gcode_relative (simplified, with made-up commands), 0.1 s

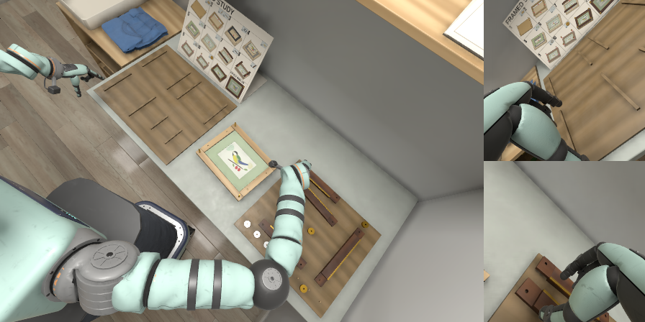R 560 -506 91, 0 0 -100, 93 -38 0, 26, tips 13 13 105, 13 66 106, 5 36 62. L 450 289 159, 0 0 -100, -98 18 0, 60, tips 13 10 103, 13 -89 104, 5 -36 62. Base. Camera 211 -392 871, 35 10 -93, 48 -87 8

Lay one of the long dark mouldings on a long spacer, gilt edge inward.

T1 G91 G1 X0.0 Y0.0 Z0.0 A0.0 B0.0 C0.0 S26.7
T2 G91 G1 X0.1 Y0.3 Z-0.1 A0.0 B0.0 C0.0 S60.5
M100 (base) -4.1 -15.6 0.0
